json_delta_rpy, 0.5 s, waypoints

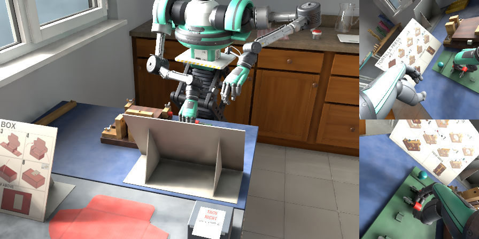R 405 154 774, 0 0 -100, 96 26 0, 20, tips 15 29 124, 24 64 125, 6 64 125, -10 41 66, -21 39 60. L 398 327 968, 1 0 -100, -98 21 -1, 30, tips 15 -24 124, 24 -69 125, 6 -69 126, -10 -40 66, -22 -39 59. Base. Camera 1609 800 1542, -76 -45 -46, -51 86 0

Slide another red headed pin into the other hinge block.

{"right": {"position": {"x": 0.1, "y": -0.1, "z": 0.1}, "grip": 0.01, "thumb": {"thumb_x": 1.0, "thumb_y": 16.3, "thumb_z": -4.5}, "index": {"index_x": -1.7, "index_y": -9.7, "index_z": -2.5}, "middle": {"middle_x": 0.0, "middle_y": -8.6, "middle_z": -2.6}, "ring": {"ring_x": 0.0, "ring_y": 0.0, "ring_z": -3.0}, "little": {"little_x": 0.0, "little_y": 0.0, "little_z": -3.0}}, "left": {"position": {"x": 0.0, "y": 0.1, "z": 0.0}, "thumb": {"thumb_x": 0.2, "thumb_y": 0.0, "thumb_z": 0.0}, "ring": {"ring_x": 0.0, "ring_y": 0.3, "ring_z": -0.6}, "little": {"little_x": 0.2, "little_y": 0.0, "little_z": 0.1}}, "base": {"forward": 0.0, "left": 0.1, "turn_left": 0.0}}
